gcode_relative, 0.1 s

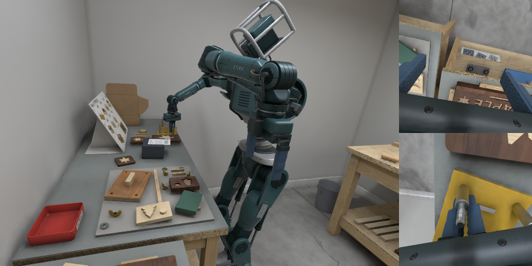R 359 -466 37, -1 -1 -100, 94 35 -1, 7. L 292 496 271, 0 0 -100, 0 100 0, 110. Base. Camera 586 909 498, -28 -91 -32, -96 27 7

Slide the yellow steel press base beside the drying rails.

T1 G91 G1 X2.4 Y-5.4 Z5.6 A0.0 B0.0 C0.0 S8.0
